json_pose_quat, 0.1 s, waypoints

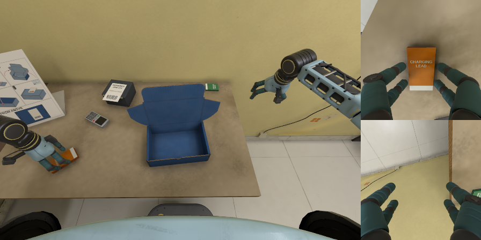R 592 -382 102, 27 -7 -96, 25 97 0, 91, tips 19 -54 131, 19 54 131, -19 54 131, -19 -53 131. L 329 469 33, 0 0 -100, 77 64 0, 55, tips 19 36 131, 19 -34 131, -19 -34 131, -19 34 131. Base. Head 0 56. Camera 124 0 600, 56 0 -83, 0 -100 0
{"right": {"position": [0.592, -0.382, 0.102], "rotation": [0.142, 0.123, 0.982, -0.020], "gripper": 0.091, "thumb": [0.019, -0.054, 0.131], "index": [0.019, 0.054, 0.131], "middle": [-0.019, 0.054, 0.131], "ring": [-0.019, -0.053, 0.131]}, "left": {"position": [0.329, 0.469, 0.033], "rotation": [0.000, 0.424, 0.906, -0.002], "gripper": 0.055, "thumb": [0.019, 0.036, 0.131], "index": [0.019, -0.034, 0.131], "middle": [-0.019, -0.034, 0.131], "ring": [-0.019, 0.034, 0.131]}, "base": [0.000, 0.000, 0.000], "head": [-0.002, 0.976]}

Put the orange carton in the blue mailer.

{"right": {"position": [0.591, -0.382, 0.102], "thumb": [0.019, -0.055, 0.131], "ring": [-0.019, -0.054, 0.131]}, "left": {"position": [0.329, 0.469, 0.019], "rotation": [0.000, 0.423, 0.906, -0.005], "gripper": 0.067, "thumb": [0.019, 0.042, 0.131], "index": [0.019, -0.041, 0.132], "middle": [-0.019, -0.041, 0.131], "ring": [-0.019, 0.041, 0.131]}}
